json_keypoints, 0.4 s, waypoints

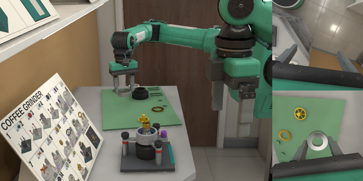R 566 -171 1009, 0 -1 -100, 98 21 0, 55. L 430 559 1201, 0 0 -100, 0 100 0, 110. Camera 674 1087 1457, -12 -93 -34, -99 13 -3
{"right": {"points": [565.8, -169.9, 1128.8, 528.8, -178.9, 1008.9, 602.7, -163.2, 1008.7]}, "left": {"points": [430.0, 558.0, 1321.0, 430.1, 623.5, 1201.2, 430.0, 493.5, 1200.7]}}

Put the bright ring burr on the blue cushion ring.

{"right": {"points": [547.9, -17.4, 1151.4, 515.9, -25.3, 1031.5, 580.1, -11.6, 1031.4]}, "left": {"points": [430.1, 558.4, 1320.8, 430.2, 623.8, 1201.1, 430.2, 493.8, 1200.6]}}
